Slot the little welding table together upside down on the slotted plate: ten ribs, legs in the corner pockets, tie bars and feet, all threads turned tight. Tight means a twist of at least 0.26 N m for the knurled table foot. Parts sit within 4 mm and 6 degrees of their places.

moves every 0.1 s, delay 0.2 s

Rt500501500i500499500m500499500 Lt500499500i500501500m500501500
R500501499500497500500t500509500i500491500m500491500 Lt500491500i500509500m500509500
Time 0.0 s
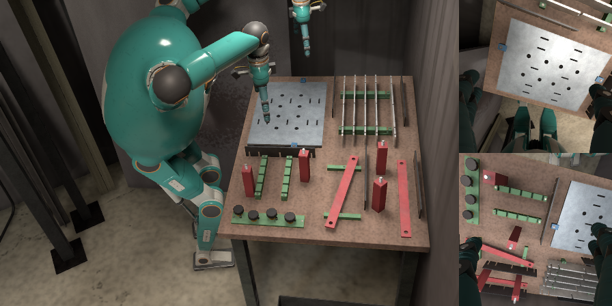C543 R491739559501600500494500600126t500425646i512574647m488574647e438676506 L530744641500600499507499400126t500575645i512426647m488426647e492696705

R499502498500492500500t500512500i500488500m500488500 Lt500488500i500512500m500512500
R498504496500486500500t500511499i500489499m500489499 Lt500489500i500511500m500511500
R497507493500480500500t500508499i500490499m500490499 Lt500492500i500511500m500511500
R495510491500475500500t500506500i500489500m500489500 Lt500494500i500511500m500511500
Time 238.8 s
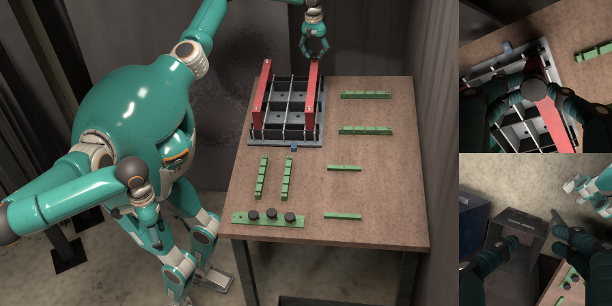C543 R417747448501600499480501598039t500471646i512527647m488527647e345697428 L542770653501600499581499441023t500520644i512480646m488480646e469700670

L499500500500525501500
L500500500500524500500e499502501
L500500500500524500500
L500500500500524500500
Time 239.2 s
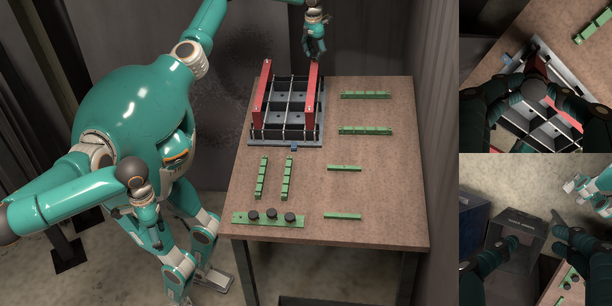C543 R417747448501600499480501598039t500471646i512527647m488527647e345697428 L542770653500600499552499414023t500520644i512480646m488480646e469700669

L500500501500524500500
L499499501500524500500
L499499501500524500500
L500500500500525500500e500503501
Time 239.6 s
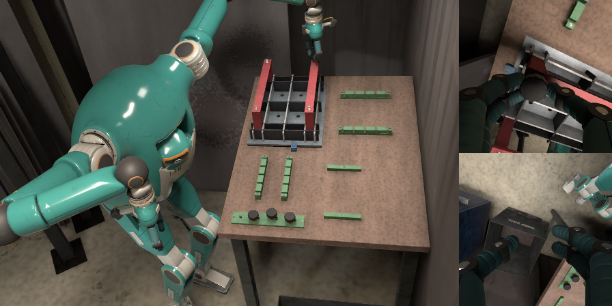C543 R417747448501600499480501598039t500471646i512527647m488527647e345697428 L542770653501600499513499401023t500520644i512480646m488480646e469700670

L500500500500525500500
L500500501500524500500
L500499501501524500500
L500499501500524500500
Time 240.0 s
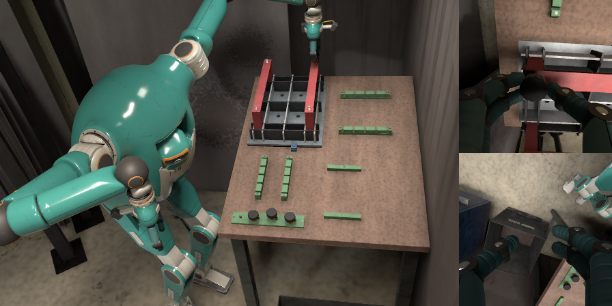C543 R417747448501600499480501598039t500471646i512527647m488527647e345697428 L541770653501600499476499403023t500520644i512480646m488480646e469701670

L500500500500524500500
L500499501500524500500
L500499501500525500500e500503501
L500499500500524500500
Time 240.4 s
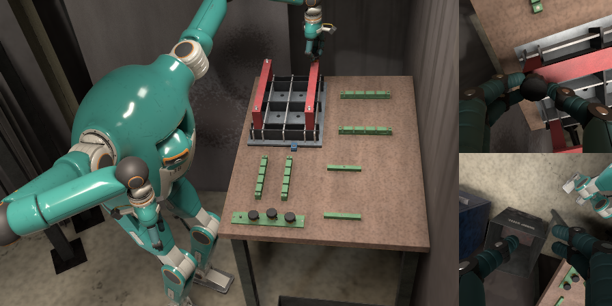C543 R417747448501600499480501598039t500471646i512527647m488527647e345697428 L541770653501600499447499415023t500520644i512480646m488480646e469701670

L500499500500524500500
L500499501500525501500
L500499501500525500500
L500499501500524500500
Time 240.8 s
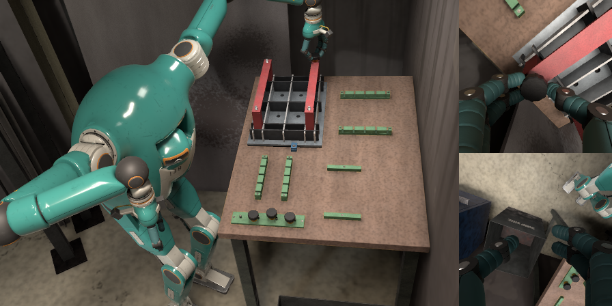C543 R417747448501600499480501598039t500471646i512527647m488527647e345697428 L541770653501600499417500444023t500520644i512480646m488480646e469702670

L500499501500524500500
L500499500501524500500e500503501
L500499500501525500500
L500499501500523500500
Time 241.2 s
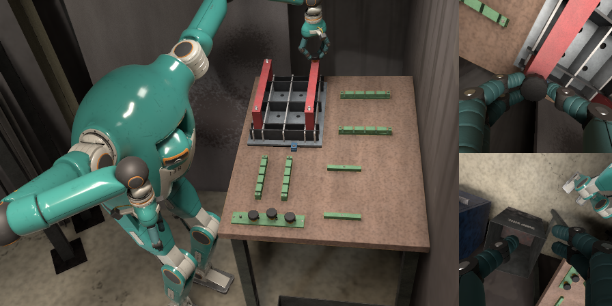C543 R417747448501600499480501598039t500471646i512527647m488527647e345697428 L541770654500600499404500473023t500520644i512480646m488480646e469701670

L500499501500514500500
hold
hold
L500499500t500476489i500520492m500520492
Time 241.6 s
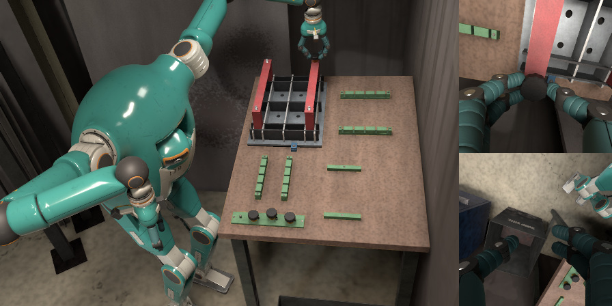C543 R417747448501600499480501598039t500471646i512527647m488527647e345696428 L541770654501600499400501507023t500520644i512480646m488480646e469702670

Lt500491497i500507498m500507498
Lt500501500i500499500m500499500
Lt500502500i500498500m500498500
Lt500503500i500497500m500497500
Li500497500m500497500
Lt500502500
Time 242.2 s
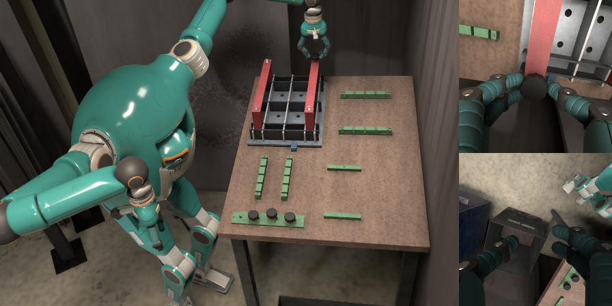C543 R417747448501600499480501598039t500471646i512527647m488527647e345696428 L541770654501600500400501508028t500523645i512477646m488478647e469702670

Lm500497500
L500500500500497500500t500502500i500499500
L500500500500478500500i500499500
L500500500500456500500
L500500499499447500500e500501500
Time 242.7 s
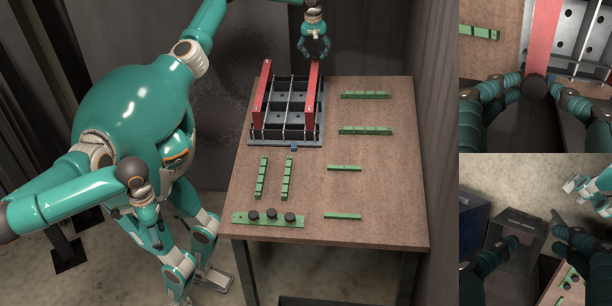C543 R417747448501600499480501598039t500471646i512527647m488527647e345696428 L541769654501600500400501506034t500526645i512475646m488474647e469702670

L500500499499445499500t500501501
L500500500500445499500
L499500500500446500500
L500500499500446500500e501500500
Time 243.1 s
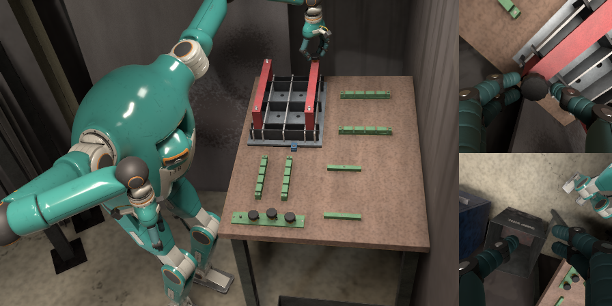C543 R417747448501600499480501598039t500471646i512527647m488527647e345697428 L542770653501600499422500438036t500527645i512474646m488474647e469702670

L501500499500445500500
L501500500500444500500
L500501500500445500500
L500500500500446499500e499500500
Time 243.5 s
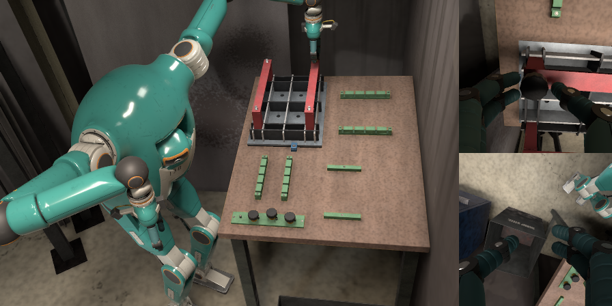C543 R417747448501600499480501598039t500471646i512527647m488527647e345696428 L542769653501600499482499402037t500528646i512474646m488474647e469701670

L500500500500449499500
L500499500500468500500
hold
hold
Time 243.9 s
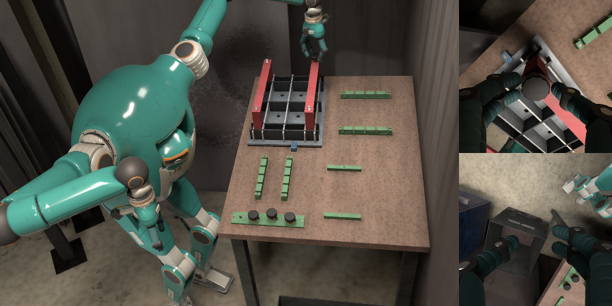C543 R417747448501600499480501598039t500471646i512527647m488527647e345697428 L542770653501600499566499425037t500528646i512474646m488474647e469700670

L500501500500500500500t500495500i500504500m500504500
Lt500494500i500505500m500505500
L500500500t500494500m500505500
Lt500499500i500505500m500505500
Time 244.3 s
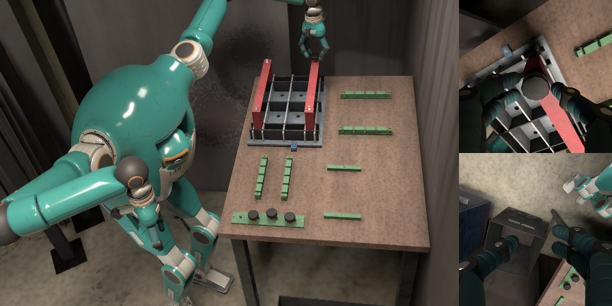C543 R417747448501600499480501598039t500471646i512527647m488527647e345697428 L542770653501600499574499432035t500527646i512475646m488474647e469700670

Li500501500m500505500
Lm500505500
Lt500497499i500501500m500501500
Lt500484494i500511496m500509496
Lt500474489i500519493m500517493
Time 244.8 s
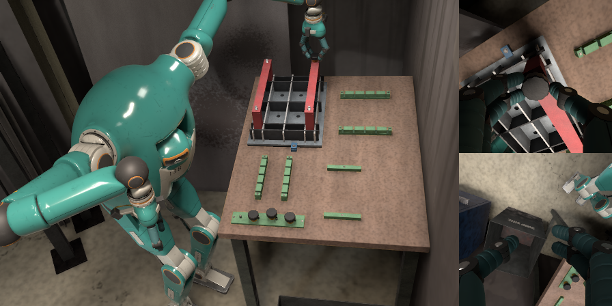C543 R417747448501600499480501598039t500471646i512527647m488527647e345697428 L542770653500600499573499432026t500523646i512479647m488481647e469700669

Lt500474488i500519493m500519492
Lt500474489i500519493
hold
Lt500474488i500520492m500520492
Lt500472487i500522492m500521491
Lt500469484i500524490m500524489
L500499500500502500500t500467483i500526489m500526489
L500499500500510500500
L500499500500519500500
L500499500500523500500
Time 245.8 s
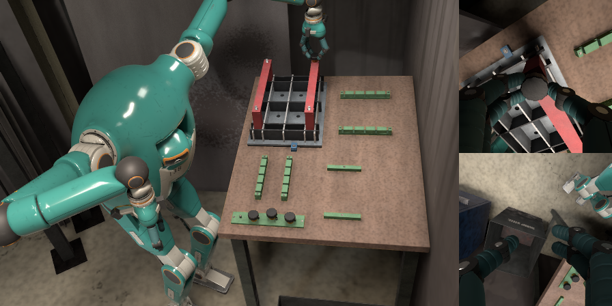C543 R417747448501600499480501598039t500471646i512527647m488527647e345697428 L542770653500600499572499430023t500521645i512480646m488482646e469700669

L500499500500523500500e499504502
L500499500500518500500
L500499500500512500500
L500500500500500500500
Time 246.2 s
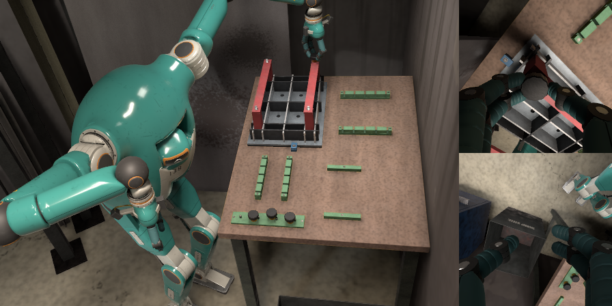C543 R417747448501600499480501598039t500471646i512527647m488527647e345696428 L542770653500600499547499412023t500521645i512480646m488482646e469701670

hold
hold
hold
hold
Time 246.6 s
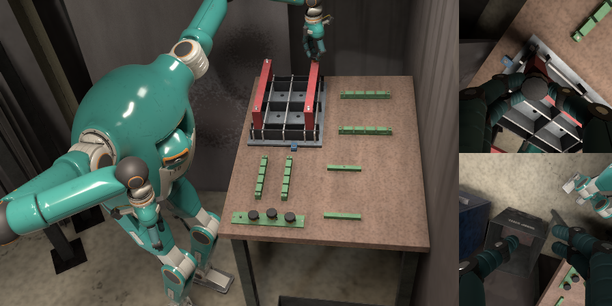C543 R417747448501600499480501598039t500471646i512527647m488527647e345696428 L542770653500600499545499411023t500521645i512480646m488482646e469701670

Lt500469484i500525489m500524489
Lt500484494i500512496m500512496
Lt500501500i500500501m500500501
Lt500502500i500499500m500499500
L500500500t500502500i500498500m500497500
L500499500t500503499i500497499m500496499
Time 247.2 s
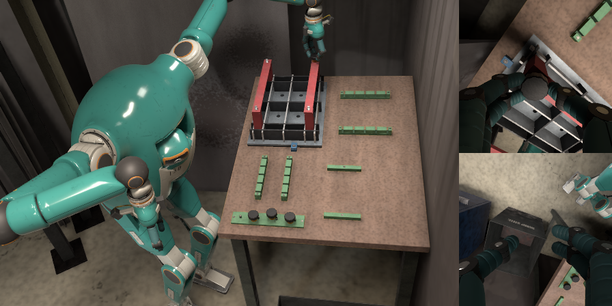C543 R417747448501600499480501598039t500471646i512527647m488527647e345696428 L542770653500600499545499411025t500522645i512479646m488481647e469701670

L500496500t500507500i500492500m500490500
L500488500m500489500
L499481499t500503500i500495500m500494500
L496480491t500501500
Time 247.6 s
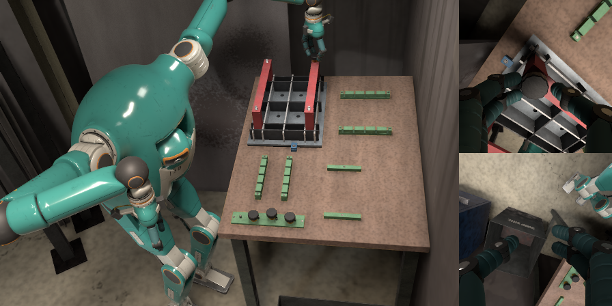C543 R417747448501600499480501598039t500471646i512527647m488527647e345696428 L542769653500600499545499411034t500527645i512475646m488476646e469701670

L492484481
L487490468
L483495458500499500500
L481499453e500502501
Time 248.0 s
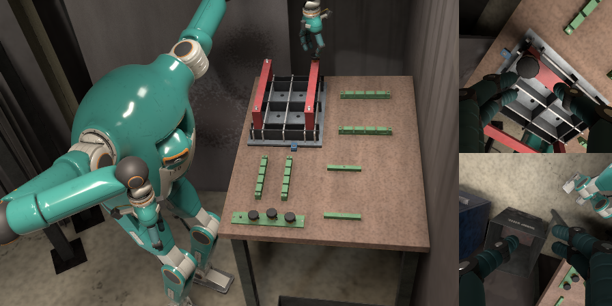C543 R417747448501600499480501598039t500471646i512527647m488527647e345696428 L539761648501600499545499411043t500530645i512470646m488470646e468700670

L480502451e504503499
L479504451e507500497
L479506451e511499495
L480505450
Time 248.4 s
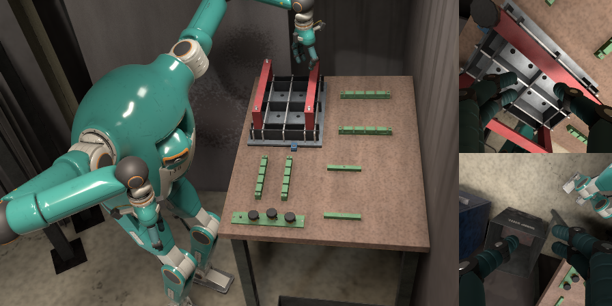C543 R417747448501600499480501598039t500471646i512527647m488527647e345696428 L531760630501600500545499411043t500530645i512470646m488470646e468701670

R500500500 L480507451
L480507451
L480508451499499500500
L479508451
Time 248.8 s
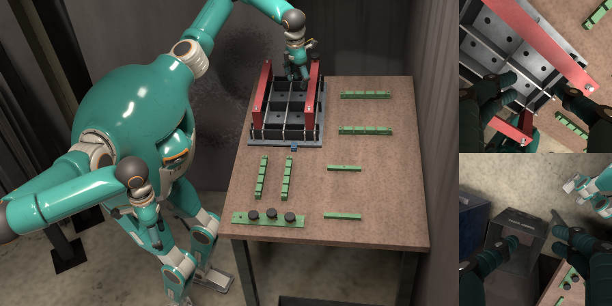C543 R417747448501600499480501598039t500471646i512527647m488527647e345696428 L520763606500600500545500411043t500530645i512470646m488470646e474700667

L479509452
L480509451
L480510451e534495466
L479510451e534495461
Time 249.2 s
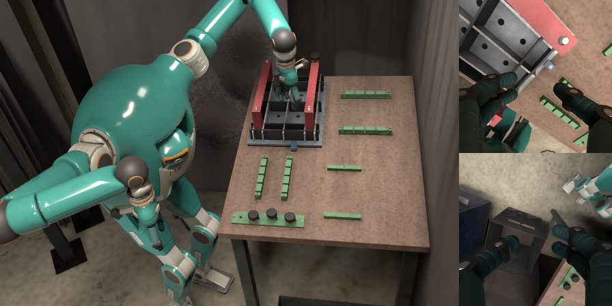C543 R417747448501600499480501598039t500471646i512527647m488527647e345696428 L511766588501600500546500411043t500530645i512470646m488470646e487698658

L480510451
L480511452
L480512452499499500500
L479512452e524503446
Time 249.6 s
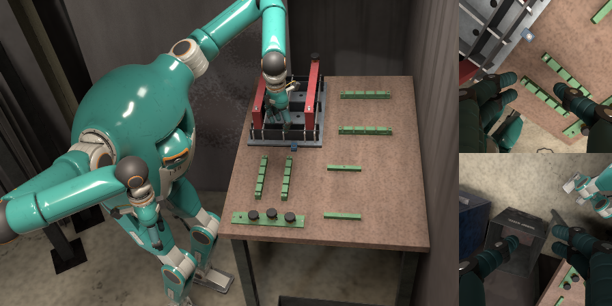C543 R417747448501600499480501598039t500471646i512527647m488527647e345695428 L500771564500600500546500411043t500530645i512470646m488470646e502697639

L479512452e519501444
L480513452e515505442
L480513452e510507441
L479515453e506509443
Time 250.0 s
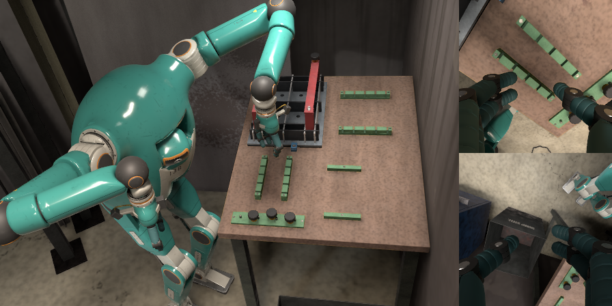C543 R417747448501600499480501598039t500471646i512527647m488527647e345696428 L491777543500600500547500412043t500530645i512470646m488470646e512699615

L480515453e502510446
L480517454e498513447
L480518455e494514449
L482519458499499500500e491515453
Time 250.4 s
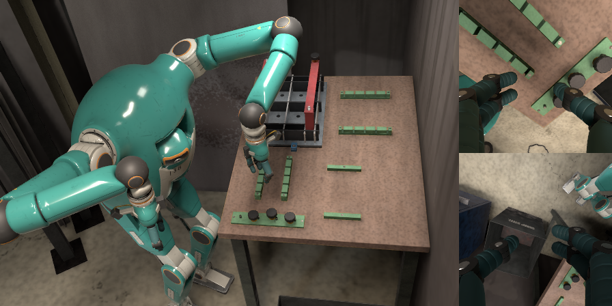C543 R417747448501600499480501598039t500471646i512527647m488527647e345695428 L481783523500600500547500412043t500530645i512470646m488470646e514702589

L484520464e490516460
L489519475e492514473
L494515485
L498509494
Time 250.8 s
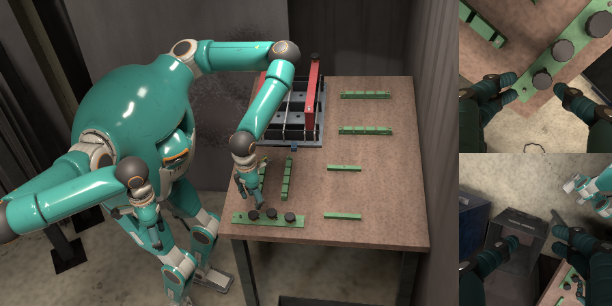C543 R417747448501600499480501598039t500471646i512527647m488527647e345696428 L473792506500600500548500412043t500530645i512470646m488470646e510709568

hold
L500500500
hold
L500501500
L502506500
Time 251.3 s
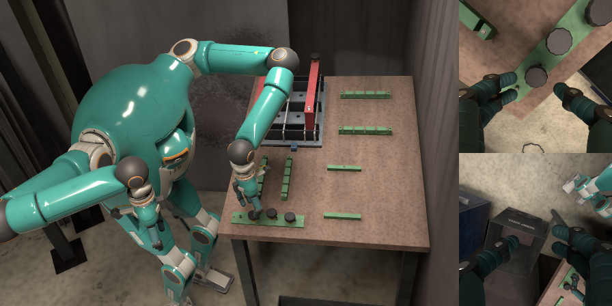C543 R417747448501600499480501598039t500471646i512527647m488527647e345695429 L472795503500600500548499412043t500530645i512470646m488470646e508712564

L503511499500499501500
L502512499
L501512500500500500500
L500510500
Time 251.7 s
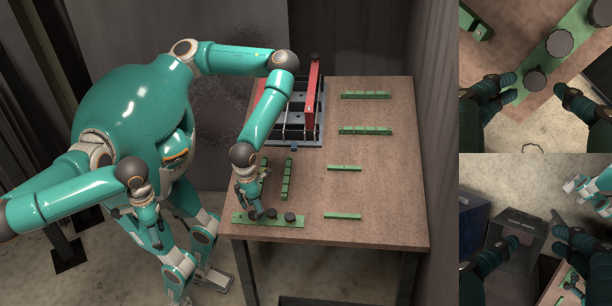C543 R417747448501600499480501598039t500471646i512527647m488527647e345695429 L473797503500600500548500412043t500530645i512470646m488470646e508714564

L500508500
L501505500
hold
L500500500
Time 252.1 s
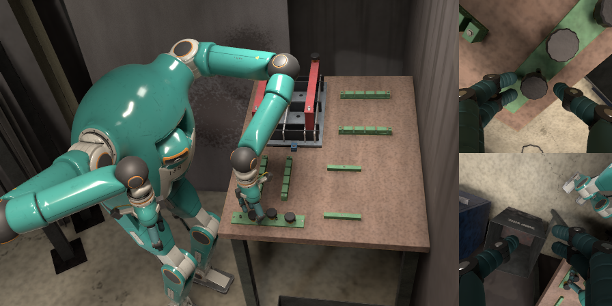C543 R417747448501600499480501598039t500471646i512527647m488527647e345695429 L473802503500600500548500412043t500530645i512470646m488470646e508717563

Lt500497500i500504500m500504500
Lt500496500m500505500
Lt500496500i500504500
Lt500496500i500504500m500505500
Lt500496500i500504500m500505500
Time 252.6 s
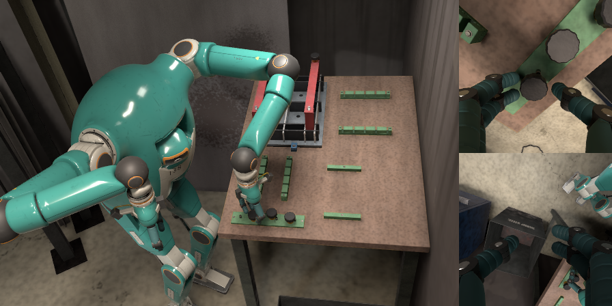C543 R417747448501600499480501598039t500471646i512527647m488527647e345695429 L473802503500600500548500412038t500528645i512473646m488473646e508717563

Lt500496500i500504500m500505500
Lt500496500i500504500m500505500
Lt500501500i500504500m500499500
Lt500499500i500500501m500501500
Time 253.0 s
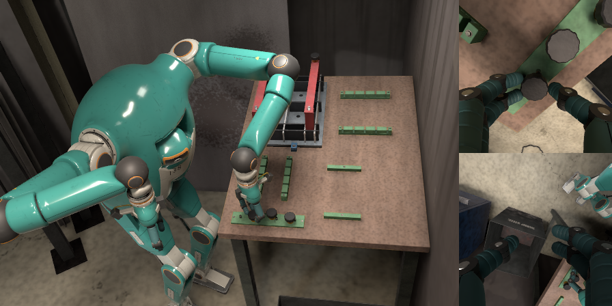C543 R417747448501600499480501598039t500471646i512527647m488527647e345695429 L473802503500600500548500412028t500523645i512478646m488478647e508717563

Lt500487496i500508498m500511497
Lt500476490i500516494m500519493
Lt500476490i500518493m500519493
Lt500476490i500519493m500520493
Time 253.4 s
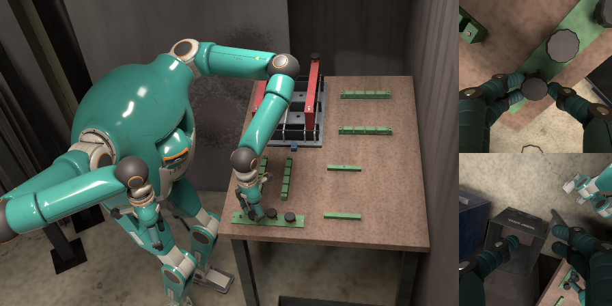C543 R417747448501600499480501598039t500471646i512527647m488527647e345695429 L473802503500600500548500412025t500522645i512479647m488479647e508717563

L500496500t500477490
L500491500
L500485500
L500482500
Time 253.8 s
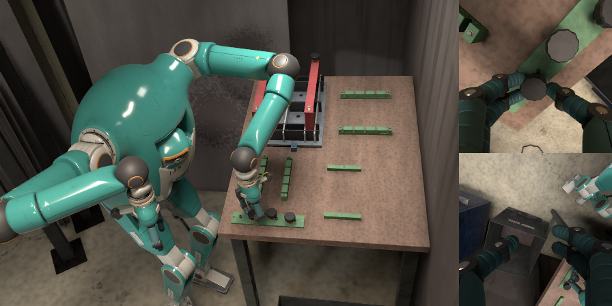C543 R417747448501600499480501598039t500471646i512527647m488527647e345695429 L473801503500600500548500412024t500520645i512480646m488480647e508717563

L500487500
Lt500474488i500521491m500523491
Lt500471486i500524490m500525490
Lt500468483i500526488m500528488
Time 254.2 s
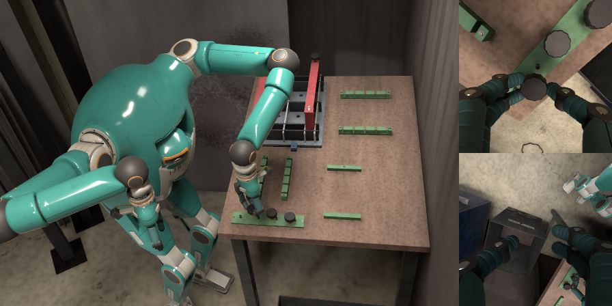C543 R417747448501600499480501598039t500471646i512527647m488527647e345695429 L473796503500600500548500412024t500520645i512480646m488480647e508713565

L500499500500499500500m500527488
L501493502500494500500
L504486506500487500500
L509479514500479500500
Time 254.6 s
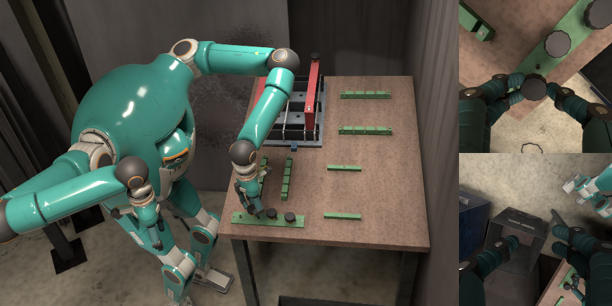C543 R417747448501600499480501598039t500471646i512527647m488527647e345695429 L473796503500600500549500413023t500520644i512480646m488480646e508713565

L514475522500473500500t500471485i500524490m500526489e507479527
L519474531500469500500t500476490i500520493m500521492e508477538
L522475536500467500500t500473487i500522491m500524490e507480545
L524476538500467500500t500470485i500525489m500526489e504482547
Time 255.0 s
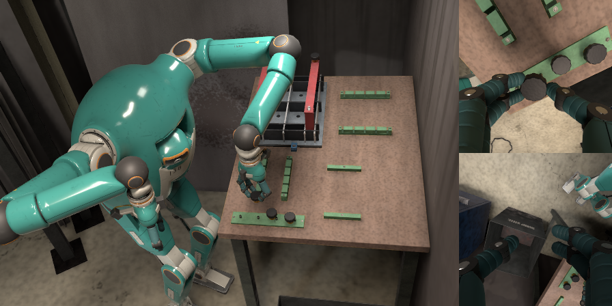C543 R417747448501600499480501598039t500471646i512527647m488527647e345696428 L477787509500600499572500431023t500520644i512480646m488480646e511707572

L525479540501468501500t500469484i500526489m500527488e501484548
L525480541501468500500
L525480541500469500500
L525482542500469500500
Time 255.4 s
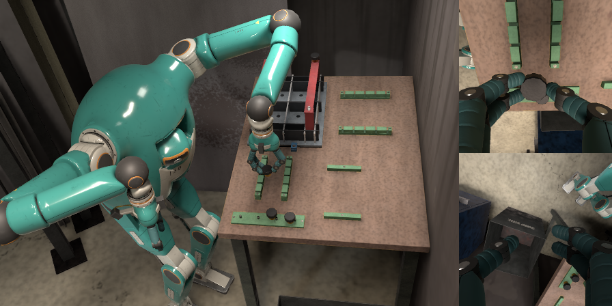C543 R417747448501600499480501598039t500471646i512527647m488527647e345696428 L489776527500600499598500479023t500520644i512480646m488480646e513699593

L525483542501469500500
L525484541501469500500
L526485542501469500500
L526486542500468500500e480495543
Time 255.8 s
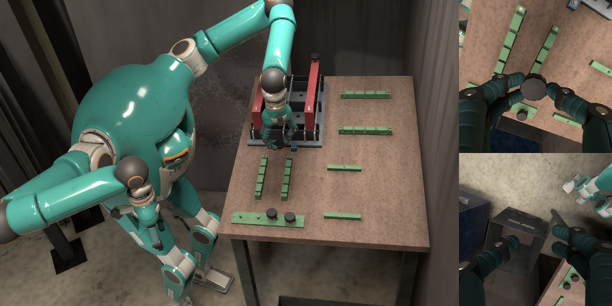C543 R417747448501600499480501598039t500471646i512527647m488527647e345696428 L501768545500600499596500527023t500520644i512480646m488480646e510695616

L526487543500467500500
L526488543501467500500
L526490542501467500500t500471485i500524489m500526489
L525493540500466500500t500477490i500520492m500521492
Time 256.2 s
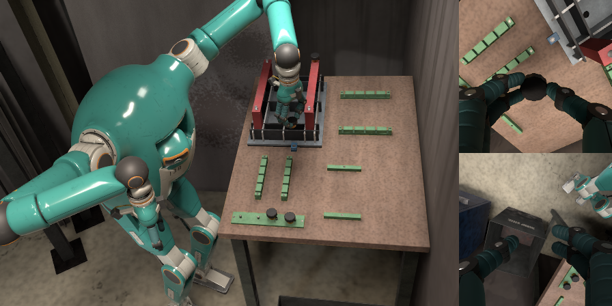C543 R417747448501600499480501598039t500471646i512527647m488527647e345696428 L511763561500600499576501565023t500520644i512480646m488480646e503693635

L523497538500466500500t500478491i500519493m500520493
L519502533501469500500
L515505525501472499500
L509508515501478499500
